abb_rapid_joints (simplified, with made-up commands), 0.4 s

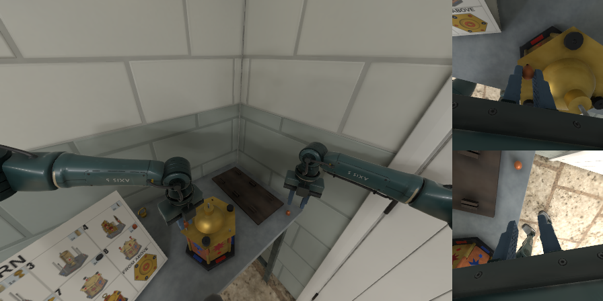R joints 70 53 -76 96 -102 89 70, 479 -283 162, 0 0 -100, -48 -88 0, 31. L joints 95 30 -107 109 -96 78 -61, 418 99 177, 8 6 -100, 63 -78 0, 17. Torso joints 490. Base. Camera 119 -6 620, 85 -6 -53, -7 -100 0
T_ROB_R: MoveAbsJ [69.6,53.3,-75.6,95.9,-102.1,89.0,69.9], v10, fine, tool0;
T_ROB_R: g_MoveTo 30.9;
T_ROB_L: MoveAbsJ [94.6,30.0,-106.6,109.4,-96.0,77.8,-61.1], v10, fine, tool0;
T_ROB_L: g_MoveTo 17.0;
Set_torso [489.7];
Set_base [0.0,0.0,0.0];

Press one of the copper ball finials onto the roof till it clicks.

T_ROB_L: MoveAbsJ [93.6,29.8,-107.1,109.4,-97.2,77.1,-60.5], v20, fine, tool0;
T_ROB_L: g_MoveTo 9.0;
Set_base [0.1,0.0,0.0];
